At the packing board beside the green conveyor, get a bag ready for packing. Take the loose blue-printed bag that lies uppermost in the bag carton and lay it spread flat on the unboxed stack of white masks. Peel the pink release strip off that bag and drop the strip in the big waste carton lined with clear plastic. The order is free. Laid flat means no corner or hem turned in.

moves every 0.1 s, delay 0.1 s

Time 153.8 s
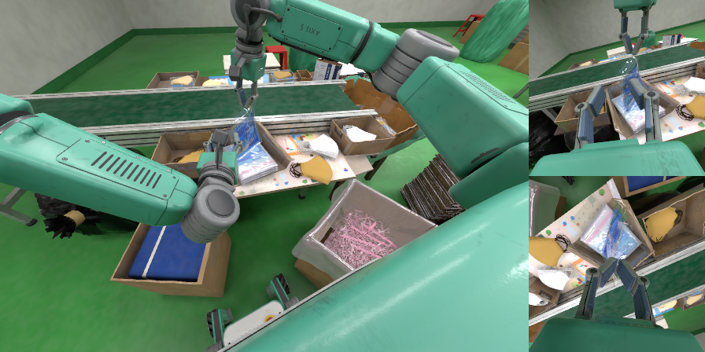C550 R485565372485599508414483549003e572531344 L475568334495509599600500505039e410512276 E475550

hold
hold
hold
hold
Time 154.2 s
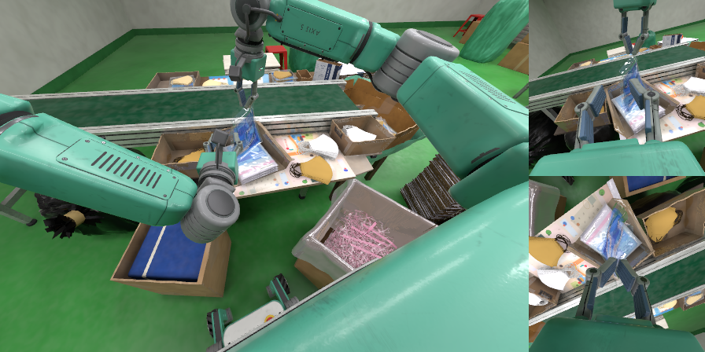C550 R485565372485599508414483549003e572531344 L475568334495509599600500505039e410512276 E475550

hold
hold
hold
hold
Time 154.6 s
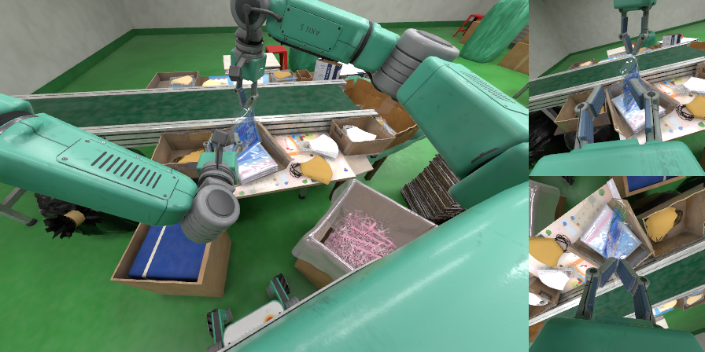C550 R485565372485599508414483549003e572531344 L475568334495509599600500505039e410512276 E475550

hold
hold
hold
hold
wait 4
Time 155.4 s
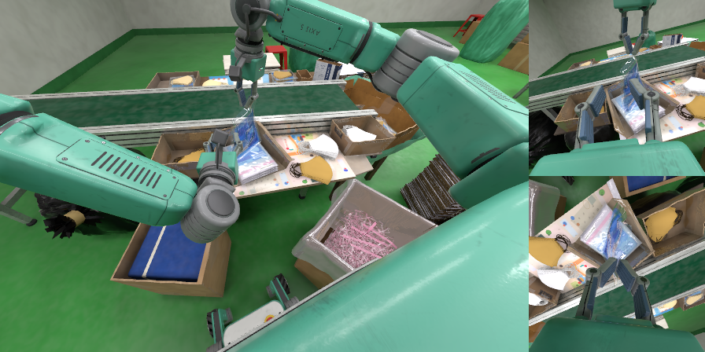C550 R485565372485599508414483549003e572531344 L475568334495509599600500505039e410512276 E475550

hold
hold
hold
hold
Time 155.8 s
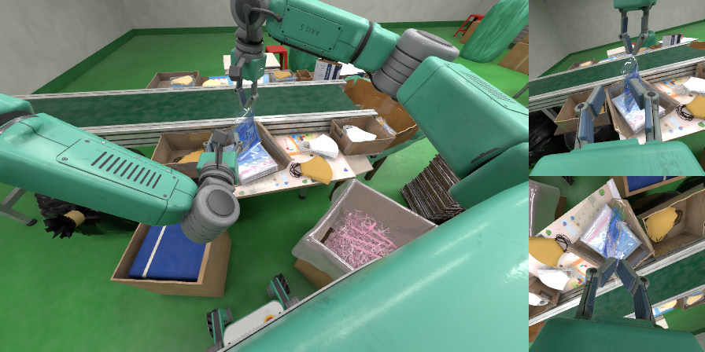C550 R485565372485599508414483549003e572531344 L475568334495509599600500505039e410512276 E475550

hold
hold
hold
hold
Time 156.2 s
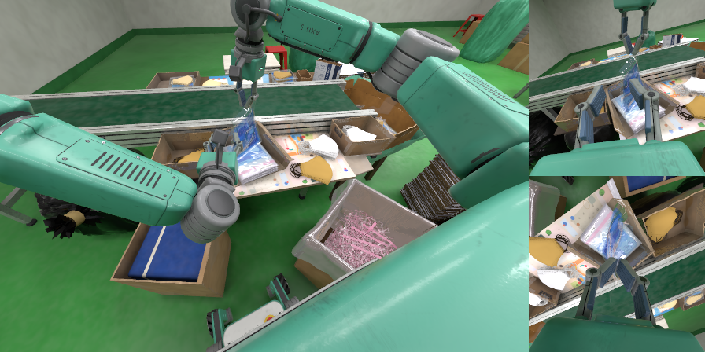C550 R485565372485599508414483549003e572531344 L475568334495509599600500505039e410512276 E475550

hold
hold
hold
hold
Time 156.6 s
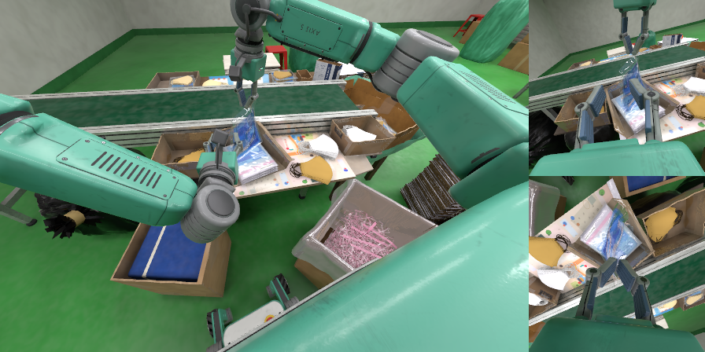C550 R485565372485599508414483549003e572531344 L475568334495509599600500505039e410512276 E475550

hold
hold
hold
hold
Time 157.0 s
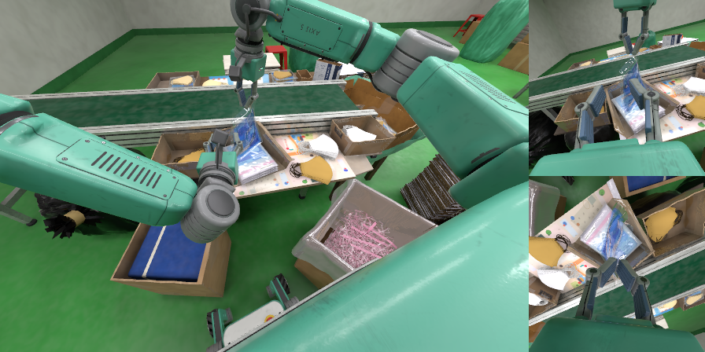C550 R485565372485599508414483549003e572531344 L475568334495509599600500505039e410512276 E475550

hold
hold
hold
hold
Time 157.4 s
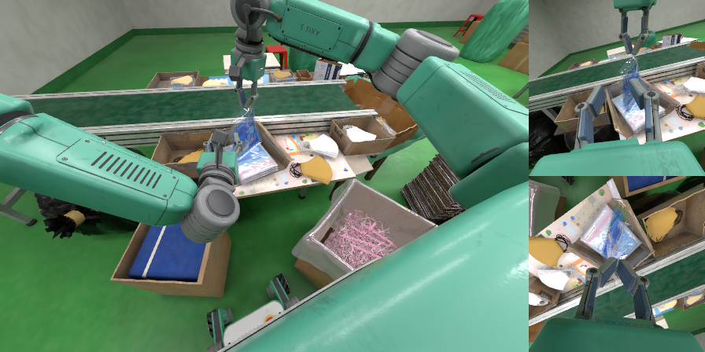C550 R485565372485599508414483549003e572531344 L475568334495509599600500505039e410512276 E475550

hold
hold
hold
hold
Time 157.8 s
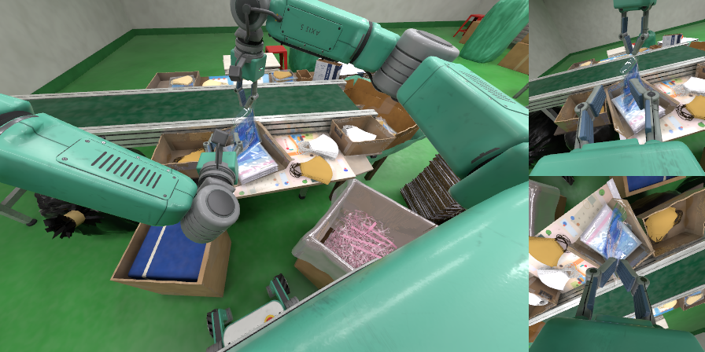C550 R485565372485599508414483549003e572531344 L475568334495509599600500505039e410512276 E475550

hold
hold
hold
hold
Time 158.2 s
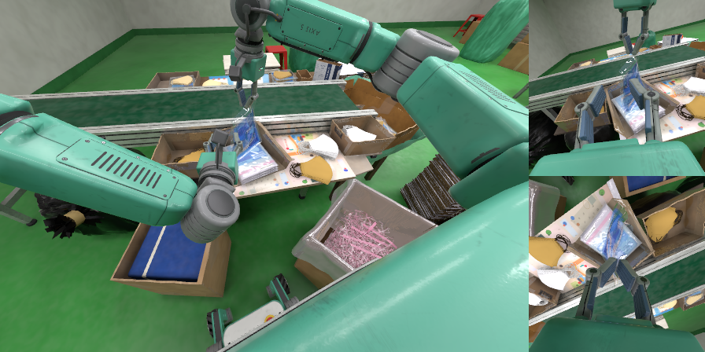C550 R485565372485599508414483549003e572531344 L475568334495509599600500505039e410512276 E475550

hold
hold
hold
hold
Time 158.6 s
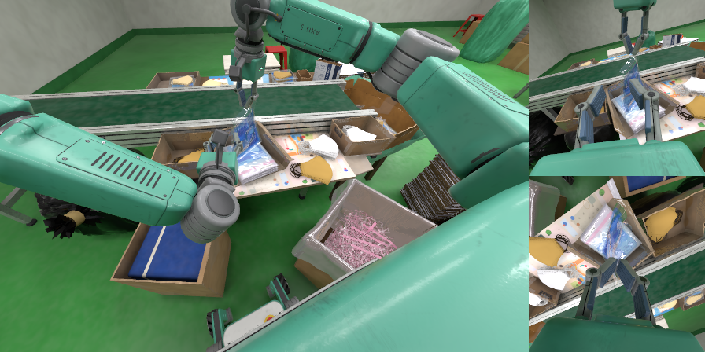C550 R485565372485599508414483549003e572531344 L475568334495509599600500505039e410512276 E475550

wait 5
L502498502501497501500
L505497507501493501503
L508495513502489500500
L510494518503486500504
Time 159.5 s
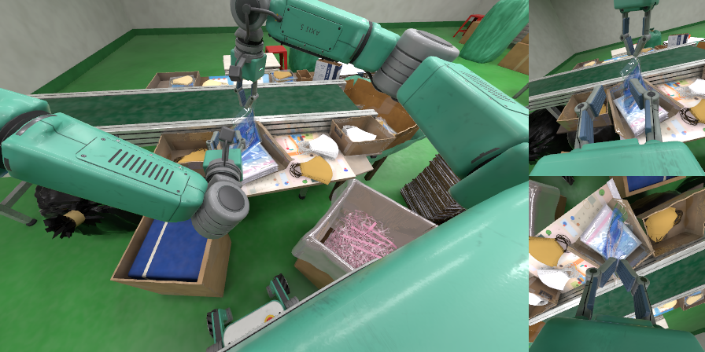C550 R485565372485599508414483549003e572531344 L477567338485507599599500515039e416514278 E475550

L512494520503484501500
L512494521503484501503
L509494520502485501500
L505494518501487500500
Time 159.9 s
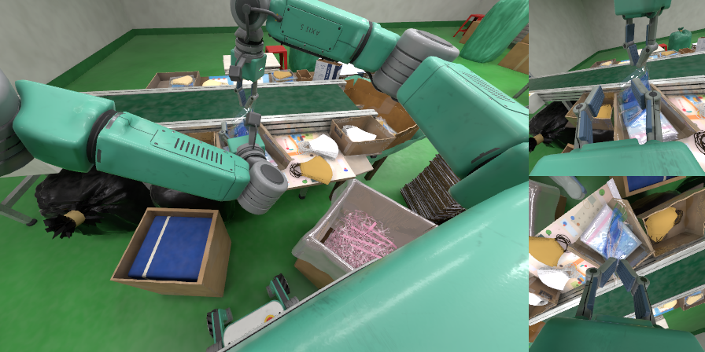C550 R484565372485599508414483549003e571531344 L481566348463503593593501537045e430521281 E475550

L503495513500490500500
L502496509500493500500
L500498504
hold
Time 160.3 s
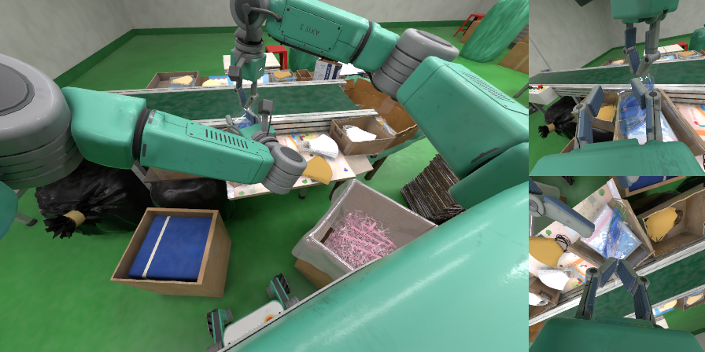C550 R484565372485598508414483549003e571531344 L482565352452503588588501548045e436524282 E475550

hold
hold
R500496499 L499495499
R500493499 L499493499
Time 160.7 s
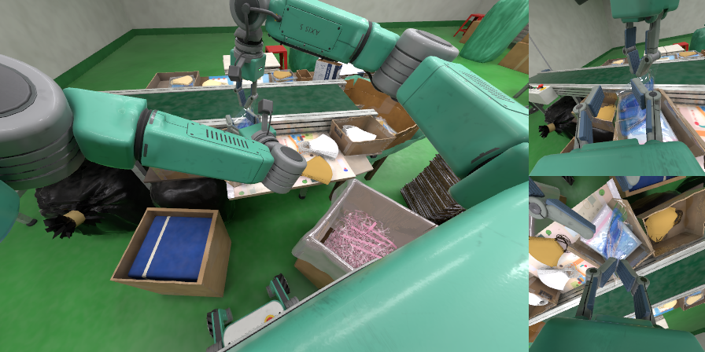C550 R484565372485599508414483549003e571530344 L482564353453503588588501547045e436523282 E475550

R500489498 L498489499
R499486498 L498486499
R499484498 L497484499501499499500
R499484498e496497500 L498484499
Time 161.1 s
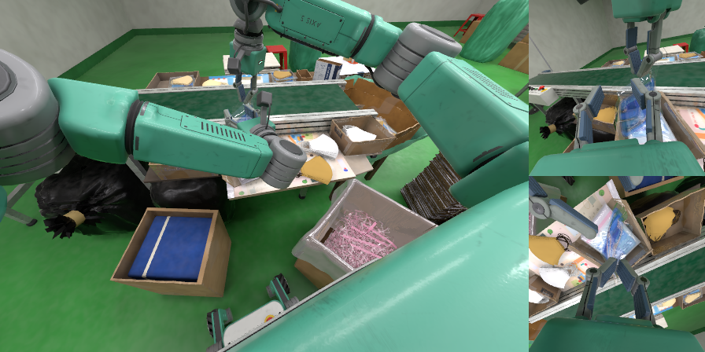C550 R484560372485599508414483549003e570528344 L481560353452503588588500548045e434521281 E475550

R500484499e496497500 L498485499
R500485499e496497500 L498485499
R499488498e496496500 L498488499
R499491498 L497491500
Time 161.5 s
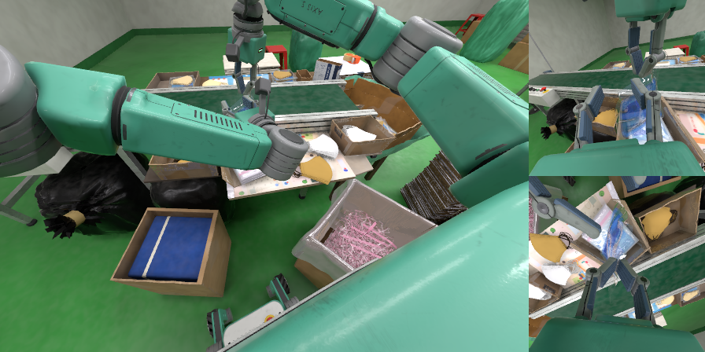C550 R484554372485598508414483549003e569526344 L481554353452503588588499548045e433517281 E475550

L495496501
L493498502
L491499503
L490498502500501500500
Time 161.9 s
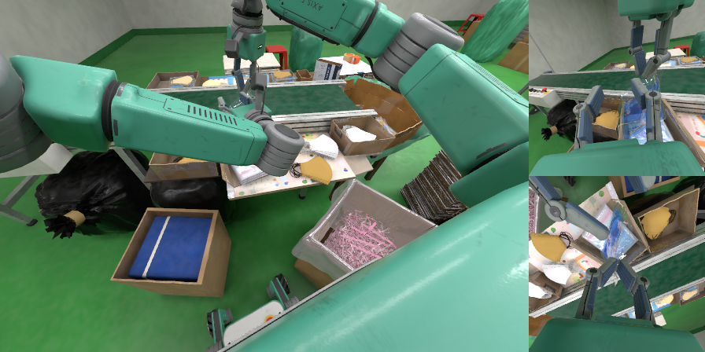C550 R484554372485598508414483549003e569526344 L478554354452503588588500548045e431517280 E475550

L490498498500502500500
L492498495500502500500e491495498
L494499492500504500500
L495498491500506500500
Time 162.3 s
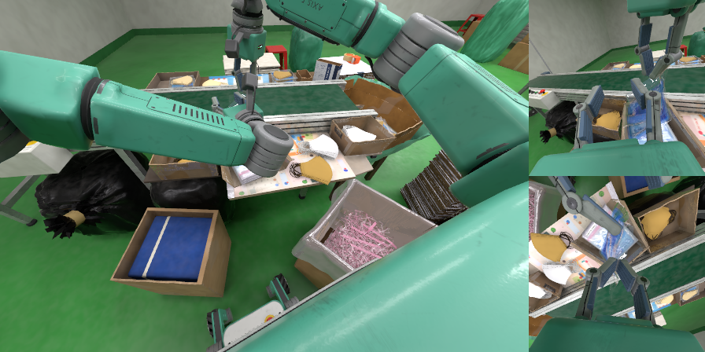C550 R484554372485599508414483549003e569526344 L475554353456503590590500544045e426514280 E475550

L496498491500509500500
L496498492500511500500
L495499492500512500500
L495499493500512500500
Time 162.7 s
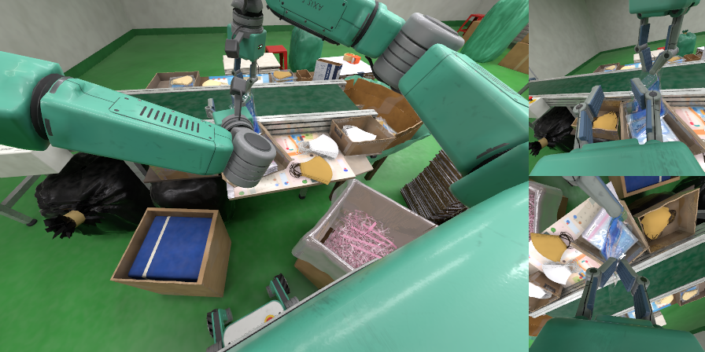C550 R484554372485598508414483549003e569526344 L473554350470503595595500530045e418511277 E475550

L497498496500508500500
L499498498
hold
hold
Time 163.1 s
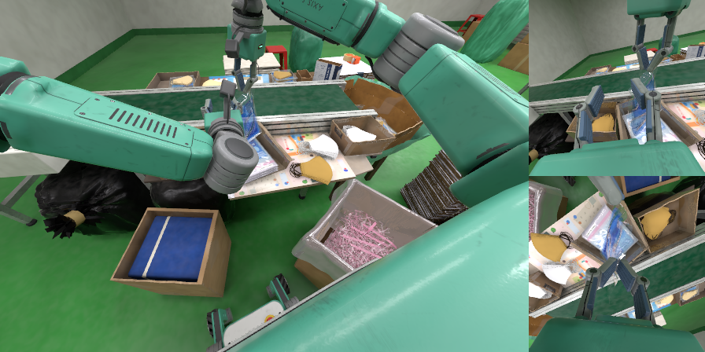C550 R485554372485599508414483549003e570526344 L473554349477503597597500523045e414510276 E475550

hold
hold
R499498498
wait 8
L504498497501498500500
L510499496501494500500
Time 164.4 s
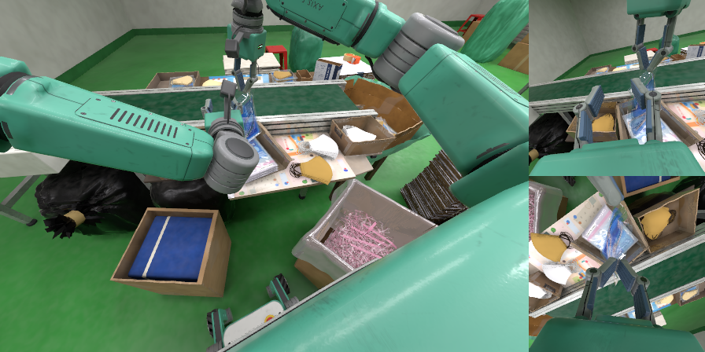C550 R484554372485599508414483549003e569526344 L473554349476503597597500524045e415510276 E475550

R500498498 L514499498500491500500
L515499503500488499500
L513498508500487500500
L510498511500487500500
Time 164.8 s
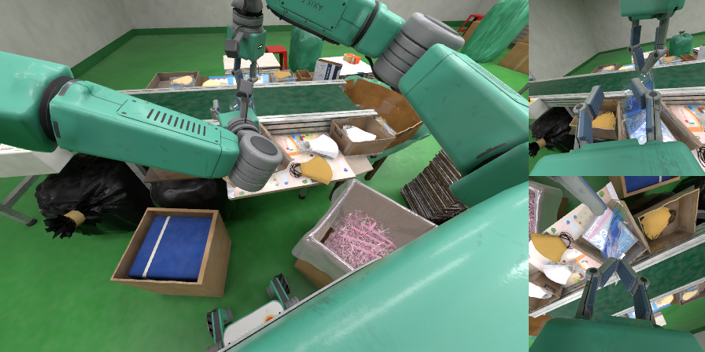C550 R484553372485599508414483549003e569526344 L479554350462503593593499538045e428515280 E475550

L501498510500491500500
L494498507
L490498504
L491499502
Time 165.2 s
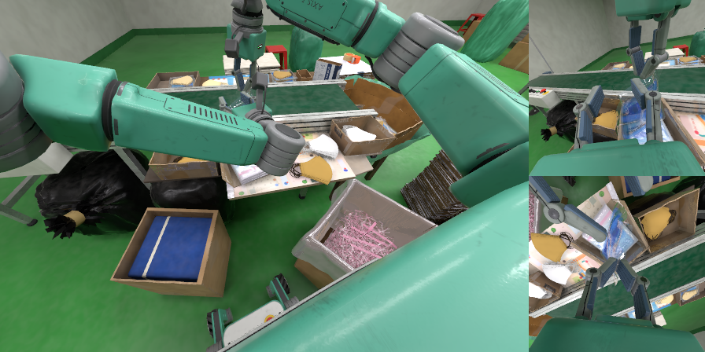C550 R484553372485598508414483549003e569526344 L479554355453503588588500547045e431517280 E475550

L494499501
hold
hold
hold
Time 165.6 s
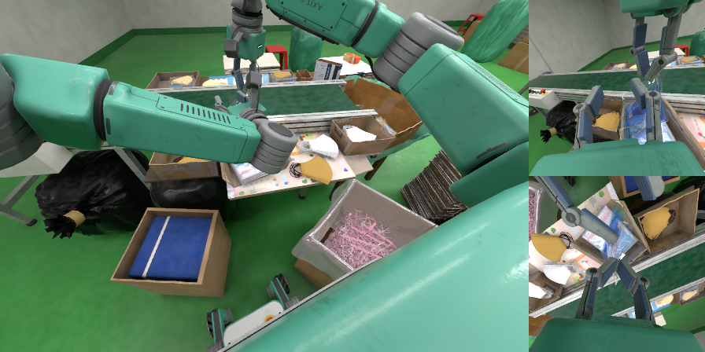C550 R484553372485599508414483549003e569526344 L477554356453503588588500547045e430517280 E475550

L500498498
L501498496
L504497494500499500500
L506496492
L506496491e507498500
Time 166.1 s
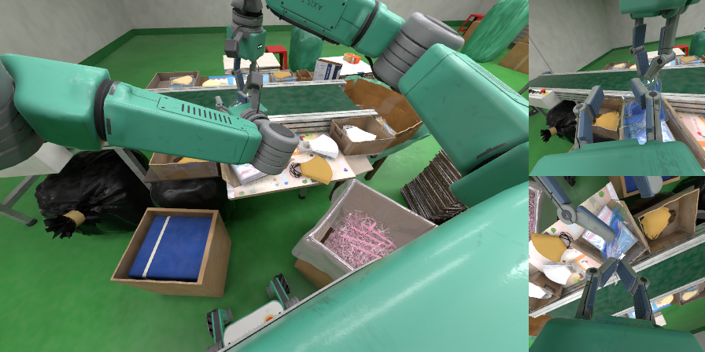C550 R484553372485599508414483549003e569526344 L478553354453503588588500547045e431516280 E475550

L503497492e505498500
L501498495
hold
hold
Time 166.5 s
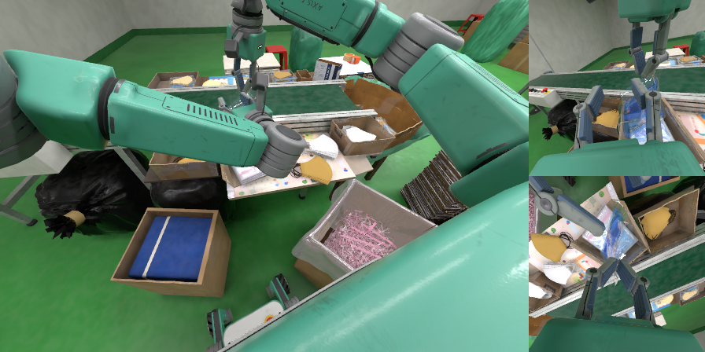C550 R484554372485599508414483549003e569526344 L480553352452503588588500548045e432516280 E475550

L500498499500500500460
L500498499500500500460
L499498498500500500460
hold
L499498499500500500460
L500498499500500500478
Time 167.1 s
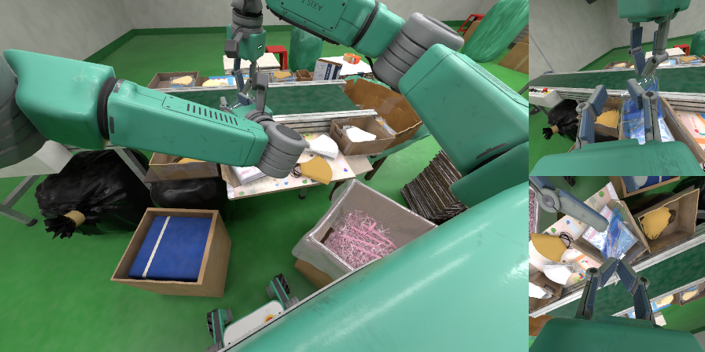C550 R484554372485599508414483549003e569526344 L480553352452504588588500548009e432516280 E475550

hold
hold
hold
hold
L501498494
